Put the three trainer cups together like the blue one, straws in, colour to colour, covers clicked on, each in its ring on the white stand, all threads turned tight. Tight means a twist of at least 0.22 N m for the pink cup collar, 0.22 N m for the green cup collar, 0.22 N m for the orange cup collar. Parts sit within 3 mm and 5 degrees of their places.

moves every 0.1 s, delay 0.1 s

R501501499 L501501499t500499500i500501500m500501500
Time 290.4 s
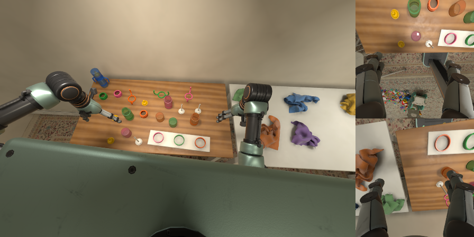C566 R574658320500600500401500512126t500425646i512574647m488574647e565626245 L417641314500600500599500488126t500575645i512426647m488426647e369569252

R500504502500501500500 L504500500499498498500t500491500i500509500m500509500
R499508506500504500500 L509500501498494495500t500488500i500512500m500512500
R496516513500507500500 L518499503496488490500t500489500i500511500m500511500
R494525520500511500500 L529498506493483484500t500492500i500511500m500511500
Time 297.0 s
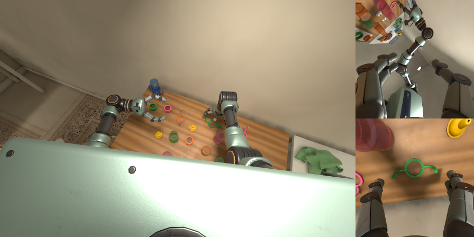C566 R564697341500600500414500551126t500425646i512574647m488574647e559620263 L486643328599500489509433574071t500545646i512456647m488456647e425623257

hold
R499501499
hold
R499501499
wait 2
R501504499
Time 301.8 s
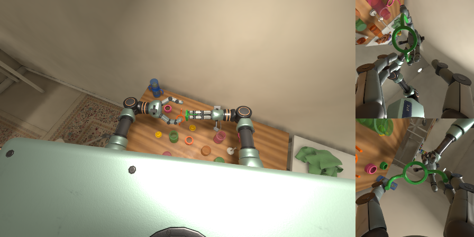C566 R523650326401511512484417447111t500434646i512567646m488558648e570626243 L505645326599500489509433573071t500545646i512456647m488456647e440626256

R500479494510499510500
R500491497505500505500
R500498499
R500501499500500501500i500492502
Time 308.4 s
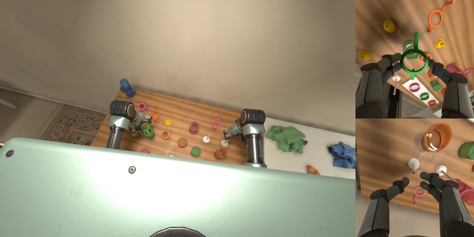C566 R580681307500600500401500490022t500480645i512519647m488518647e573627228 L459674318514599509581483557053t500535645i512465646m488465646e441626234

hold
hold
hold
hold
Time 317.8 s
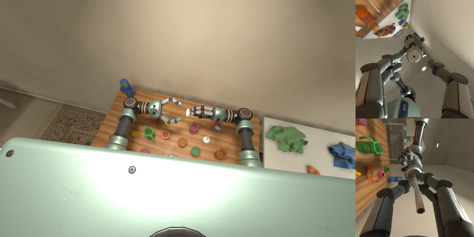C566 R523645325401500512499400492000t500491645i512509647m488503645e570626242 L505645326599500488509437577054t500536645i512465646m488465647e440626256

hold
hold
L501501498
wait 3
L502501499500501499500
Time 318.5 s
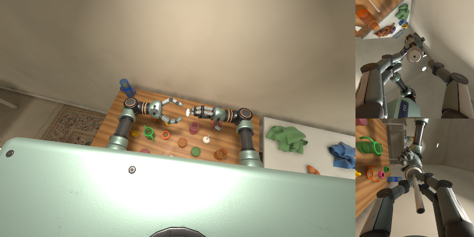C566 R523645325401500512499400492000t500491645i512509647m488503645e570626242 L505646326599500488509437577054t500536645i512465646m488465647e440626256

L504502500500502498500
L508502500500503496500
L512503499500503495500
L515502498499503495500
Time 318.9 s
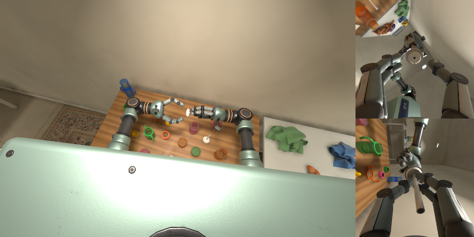C566 R523645325401500512499400492000t500491645i512509647m488503645e570626242 L509646325599495485509437577054t500536645i512465646m488465647e443626259

L515501497t500496500i500504500m500504500
L512500497t500489500i500511500m500511500
L508500497t500496500i500503500m500503500
L504500498t500498500i500502500m500502500
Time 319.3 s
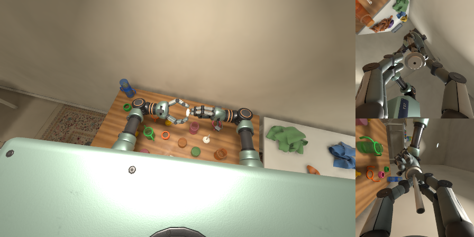C566 R523645325401500512499400492000t500491645i512509647m488503645e570626242 L513646325598492483508437577042t500530645i512471647m488471647e446625260

Lt500499500i500501500m500501500
R500501499 Lt500493499i500506499m500506499
Lt500488497i500509498m500509498
Lt500499500i500501500m500501500
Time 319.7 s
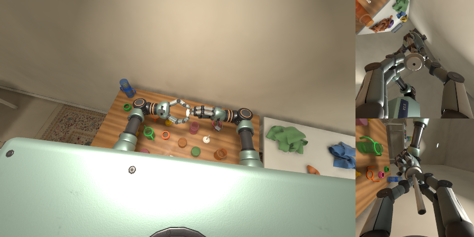C566 R523645325401500512499400492000t500491645i512509647m488503645e570626242 L514646325598492483508437577037t500527645i512473646m488473646e447626260

Lt500496499i500503499m500504499
Rt500502499i500496498 Lt500491497i500507498m500508498
Rt500501500i500499500 L499501499501500499500t500487497i500510498m500510498
R500501499499500500500t500499500i500501500m500501500 Lt500487497i500509498
Rt500498500i500502500m500503500 Li500509498m500510498
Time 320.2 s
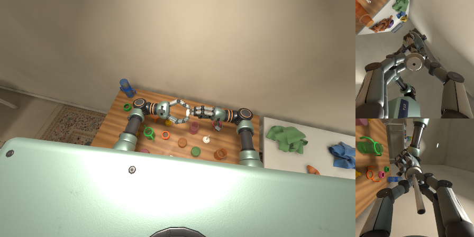C566 R523645325401500512499400492000t500491645i512509647m488503645e570626242 L514646325598492483508437577036t500527645i512474646m488473646e447626260

R500500499501500500500t500496500i500503500m500504500
R503500499t500496500i500504500m500505500 L496501500
R507500498t500488500i500512500m500515501 L491501501t500488496
R512500497t500488500i500512499m500517501 L483502502
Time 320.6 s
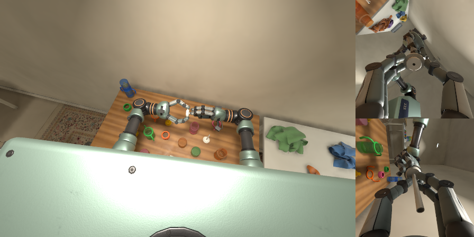C566 R523645325401500512499400492005t500487645i512512647m488506645e570626242 L513646325598492483508437577036t500527645i512474646m488473646e447625260

R516501496500500499500t500490500i500510500 L476503503500500501500
R518506497502499495500i500505500m500508501 L470504503500501502500
R518513498505498490500t500497500i500503500m500505500 L466504502501502503500
R515523502508496483500t500489500i500510500m500512500 L467506499503503508500
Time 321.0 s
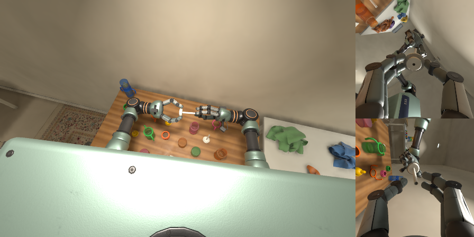C566 R531647324401504511494401490031t500475645i512524647m488523646e577625242 L502647326598494482510437577036t500527645i512474646m488473646e438625262

R512533505511494476500t500482500i500518500m500519500 L469509496505505514500
R513541508514491469500t500476500i500525500m500525500 L469511492508508521500
R517544510515489465500t500473500i500528500m500527500 L470512489510509526500
R525542513516487463500t500472500i500528500m500527500 L467512490511508531500
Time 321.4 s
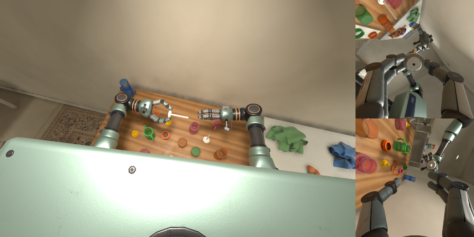C566 R536660326406533505467409475063t500459646i512539647m488539647e578624246 L490651325596513476527435571036t500527645i512474646m488473646e431624262

R531538513515486463500t500477501i500521501m500526500 L465511491511507532500
R536536513513485463500i500516499 L463509493511505532500
R538536515511484463500t500491499i500509499 L463509494512503533500
R537536515509482463500 L463510494513501533500
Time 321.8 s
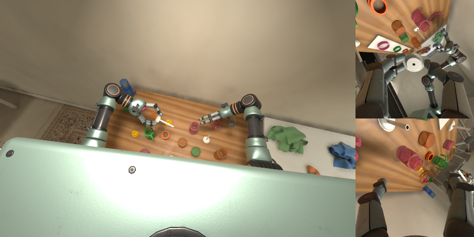C566 R551679333440580501433451444126t500428647i512571647m488573647e573622255 L473657321572564474566449555036t500527645i512474646m488473646e421622256

R533534514508480465500 L465511493513499531500
R527530511506480469500 L469509493512498528500
R521526509504481473500 L474507493511497524500
R514519506502486480500 L481504494509498518500
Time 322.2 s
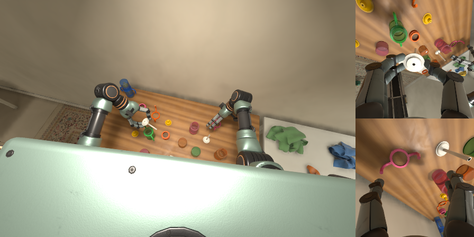C566 R565693338483599499439489422126t500424645i512574647m488574647e565621262 L458661319538592489582472549036t500527645i512474646m488473646e420623247

R509511504502490487500 L487502496506499512500
R504505501501495493500 L494501498
hold
hold
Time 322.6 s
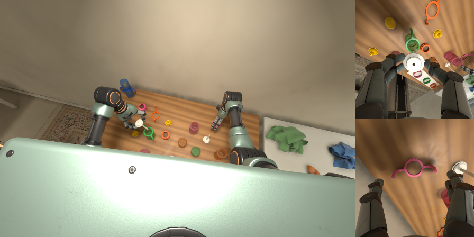C566 R569697340500600500448500415126t500424645i512574647m488574647e563620263 L453662318525597497585480549036t500527645i512474646m488473646e421623244

R500501499
hold
hold
R501501499
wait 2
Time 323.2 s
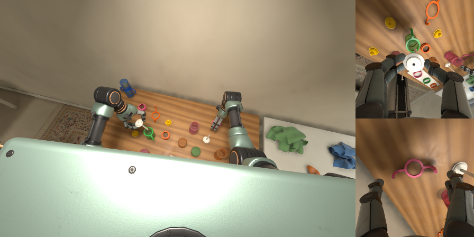C566 R569697340500600500448500415126t500424645i512574647m488574647e562620263 L453662318525597497585480549036t500527645i512474646m488473646e421623244

hold
L501504499501499502500
L503509498501500504500
L507518497501500507500
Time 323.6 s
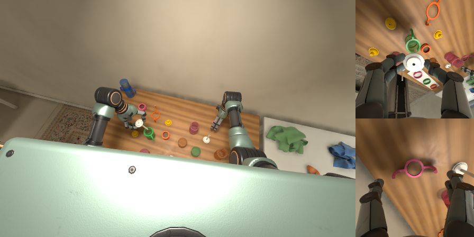C566 R569697340500600500448500415126t500424645i512574647m488574647e563620263 L453663318523597497585481549036t500527645i512474646m488473646e422623244

R501501499 L510526498501500510500
L513533498501500512500
L513535498501500512500
L511534498501500512500
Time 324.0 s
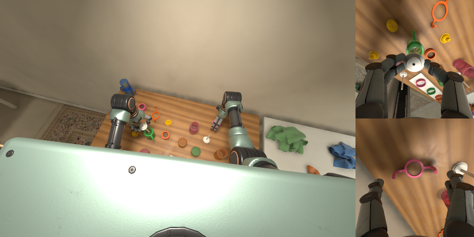C566 R569697340500600500448500415126t500424645i512574647m488574647e562620263 L457676318507600498587495549036t500527645i512474646m488473646e443627240

L508531498501500510500
L504523498501500507500
L501516498
L499509499
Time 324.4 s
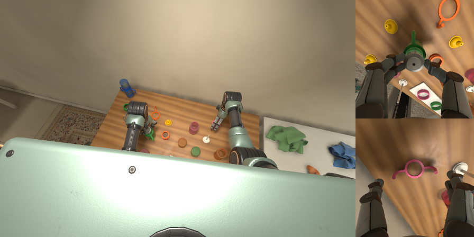C566 R569697340500600500448500415126t500424645i512574647m488574647e562620263 L460686317496600499587504549036t500527645i512474646m488473646e453626239

L499505499500500501500
L499503500
R500501499
L500501499
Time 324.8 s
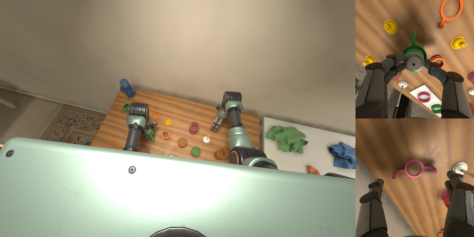C566 R569697340500600500448500415126t500424645i512574647m488574647e562620263 L459688318495600499587505549036t500527645i512474646m488473646e453627239

hold
Lt500491498i500507499m500508498
L500501499500501500500t500497499i500502499m500503499
Lt500501500i500499500m500499500
Lt500502500i500498500m500498500
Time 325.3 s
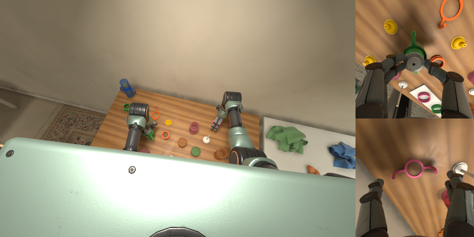C566 R569697340500600500448500415126t500424645i512574647m488574647e562620263 L459688317495600499587505549037t500527645i512473646m488473646e454626239

L500500499t500503500i500497500m500497500
L500498499500499500500t500504500i500496500m500496500
L499494499t500506500i500494500m500495500
L498489500i500496500
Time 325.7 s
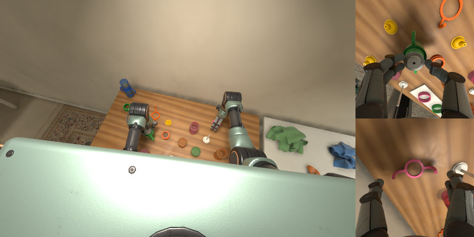C566 R569697340500600500448500415126t500424645i512574647m488574647e562620263 L459687317495600499587505549045t500531645i512469646m488469647e454626239

L495484500500499500500t500496500i500504500m500505500
L486480502500497500500t500489500i500511500m500511500
L476479504499496501500t500497500i500502500m500503500
L467488507498493502500t500499500i500502500m500502500
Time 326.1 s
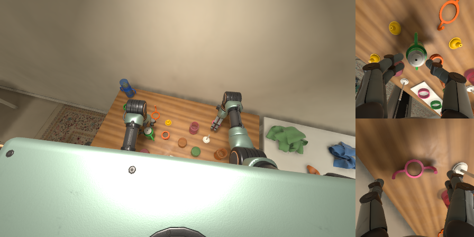C566 R569697340500600500448500415126t500424645i512574647m488574647e562620263 L455679318495600498586505551037t500527645i512473646m488474647e447627241

L463503509497491502500t500499500i500501500m500501500
L464522509497489502500t500493499i500505499m500506499
L469537507498488502500t500498500i500503500m500503500
L475544504498488503500i500501500m500501500
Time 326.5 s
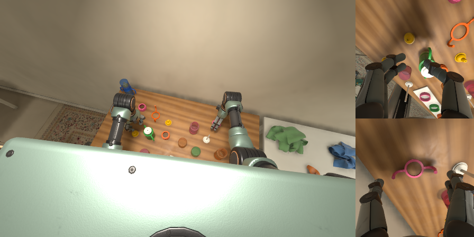C566 R569697340500600500448500415126t500424645i512574647m488574647e563620263 L443681321493600494579509561034t500526645i512474646m488475646e436626246

L483542502498490503500t500495499i500504499m500504499
L489533499499492502500t500498500i500502500m500501500
L493521498500495501500t500497500m500502500
L496511499t500494498i500505499m500506499
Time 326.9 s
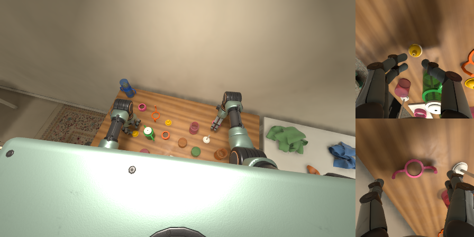C566 R569697340500600500448500415126t500424645i512574647m488574647e562620263 L434698322491599489568514572027t500522645i512478646m488479646e432626251

L499504499500499501500t500499500i500500501m500501500
Lt500502501i500500501m500498501
hold
hold
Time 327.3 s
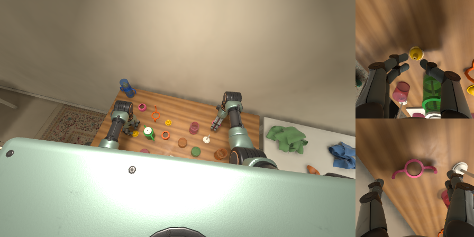C566 R569697340500600500448500415126t500424645i512574647m488574647e563620263 L433700322490599489567515573024t500520644i512479646m488480646e432626251

L500501499m500499500
L500503499
L500505499
L500510499
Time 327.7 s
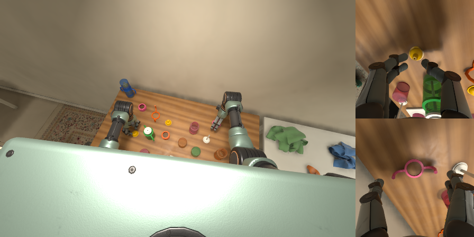C566 R569697340500600500448500415126t500424645i512574647m488574647e562620263 L433701322490599489567515573027t500523645i512478647m488478647e432626251

L501516499
L501518499t500495500i500505500m500505500
L501515499
L500509499t500495500i500505500m500505500
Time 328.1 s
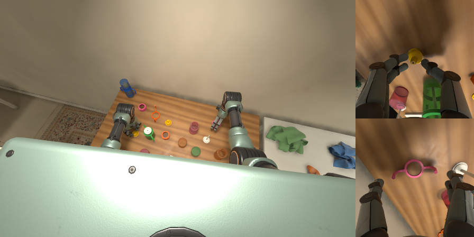C566 R569697340500600500448500415126t500424645i512574647m488574647e562620263 L433707322490599489567515573023t500521645i512480647m488480647e434626253

L500505499t500495500i500505500m500505500
Lt500495500i500505500m500505500
Lt500495500i500505500m500505500
Lt500495500i500506500m500505500
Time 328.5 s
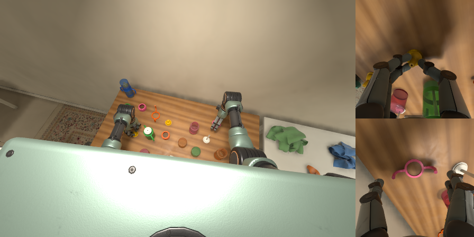C566 R569697340500600500448500415126t500424645i512574647m488574647e563620263 L433709322490599489567515573011t500514645i512486647m488486647e434626253

Lt500495500i500501500m500506500
Lt500495500m500500499
Lt500498499i500502499m500502499
Lt500496498i500505499m500505498
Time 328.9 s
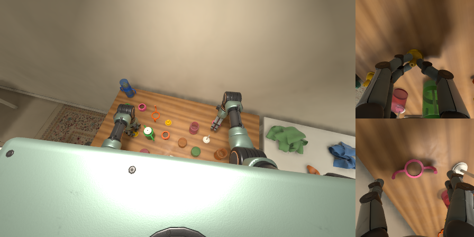C566 R569697340500600500448500415126t500424645i512574647m488574647e562620263 L433708322490599489567515573007t500511646i512487647m488487647e434626253

L500499499t500495497i500507498m500507498
L500495499501501499500
L499488500501506499500
L498480500500514498500i500503499m500504499
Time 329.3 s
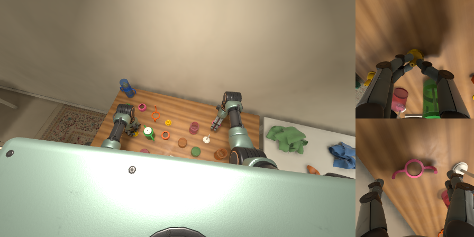C566 R569697340500600500448500415126t500424645i512574647m488574647e563620263 L433706322490599490569514571005t500511645i512489647m488489647e433626252

L497472502501523497500
L497466502501533496500
L498462502501540496500
L498461500501545496500
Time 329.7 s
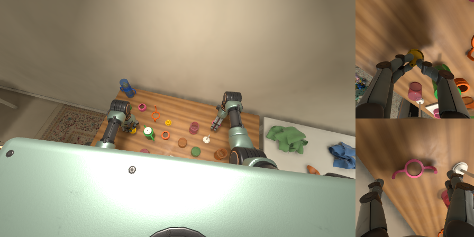C566 R569697340500600500448500415126t500424645i512574647m488574647e563620263 L432692324492600495594509534005t500511645i512489647m488489647e428625248

L501461499501548497500t500494498i500504498m500505498
L504464496501548497500i500505498
L510469494502548498500t500493497
L516478492502546499500
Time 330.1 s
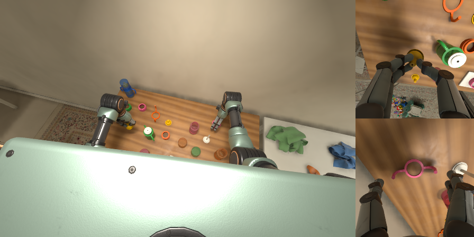C566 R569697340500600500448500415126t500424645i512574647m488574647e563620263 L433678323495600501596505474005t500511646i512490647m488489647e423624244

L524486491503546500500
L531495491503544500500
L535499491503542501500
L535500491504541502500
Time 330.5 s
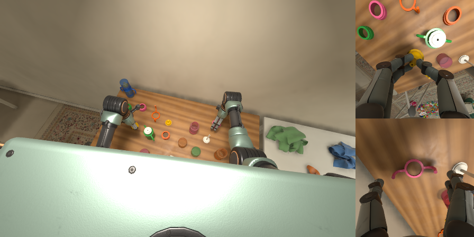C566 R569697340500600500448500415126t500424645i512574647m488574647e563620263 L446672320499600508555508417005t500511645i512490647m488489647e433626237

L532499491504538503500
L526498491503532503500
L520498493502527503500t500495498i500504499
L513499495501518502500i500503499
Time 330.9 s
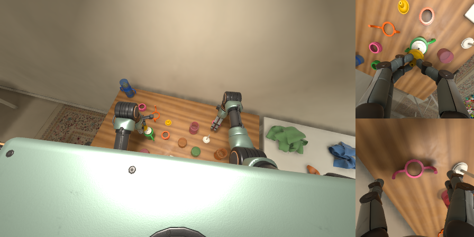C566 R569697340500600500448500415126t500424645i512574647m488574647e562620263 L457671317500599513509513401005t500511645i512490647m488489647e450626230

L507499497501510501500t500496498m500504498
hold
L500501499500501500500
hold
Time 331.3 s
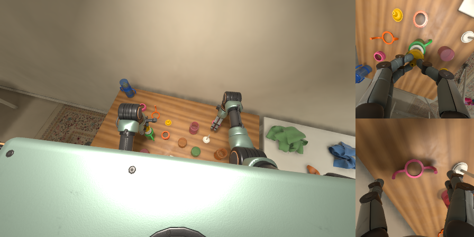C566 R569697340500600500448500415126t500424645i512574647m488574647e562620263 L459671316500599514500514401005t500511645i512490647m488489646e453625229

hold
L501508499501500500500t500493497i500505498m500506498
L501515500502500499500t500492497
L501520499
L500519499501500499500
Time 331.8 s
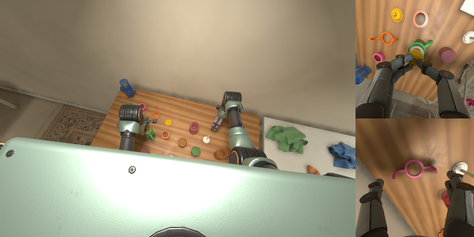C566 R569697340500600500448500415126t500424645i512574647m488574647e562620263 L459675316501599515500515401004t500511645i512490647m488489646e452625228

L500515499501500499500
L500509499
hold
hold
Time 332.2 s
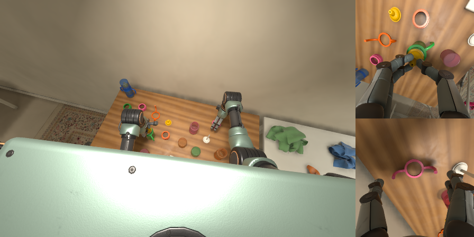C566 R569697340500600500448500415126t500424645i512574647m488574647e562620263 L459680316502599516500516401004t500511645i512490647m488489647e452625227

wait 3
L500501500
L500501501
L500503501
L500506500
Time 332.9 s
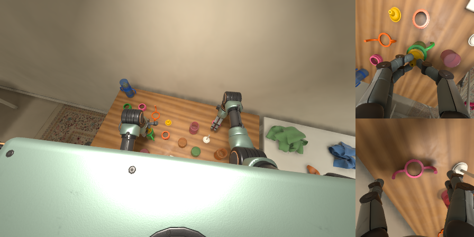C566 R569697340500600500448500415126t500424645i512574647m488574647e562620263 L459680317502599516500516401004t500511645i512490647m488489647e451625228

L500507499
L500507499
L500510499t500495498i500504498m500505498
L500512499
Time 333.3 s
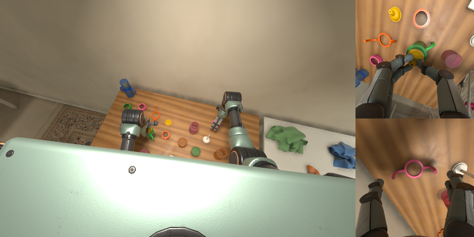C566 R569697340500600500448500415126t500424645i512574647m488574647e562620264 L459681317502599517500517401005t500511645i512490647m488489647e451625229

L500514499
L500517499
L499502501500500500500
L500502500499500500500
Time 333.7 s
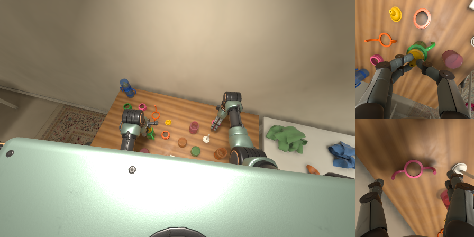C565 R569697341500600500448500415126t500424645i512574647m488574647e562620265 L459682318502598518500518402006t500512645i512490646m488488646e451625230

hold
L500502498i500504499m500505499
hold
hold
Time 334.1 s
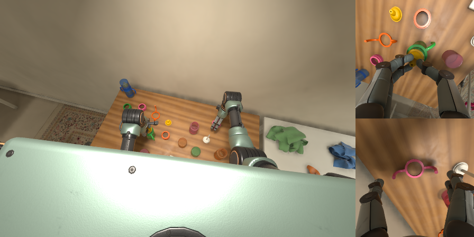C566 R569697340500600500448500415126t500424645i512574647m488574647e562620263 L460681317502599517500517401005t500511645i512490646m488489646e452625228

R499502499 L500503498
R499505500
R499509500
R499516500
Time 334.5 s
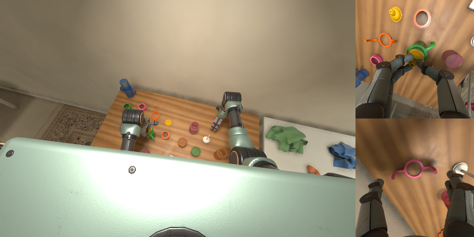C566 R569698340500600500448500415126t500424645i512574647m488574647e562620264 L460681317502599517500517401005t500511645i512490646m488489647e452625228

R499521499
R500520499
R500516499
R500508500
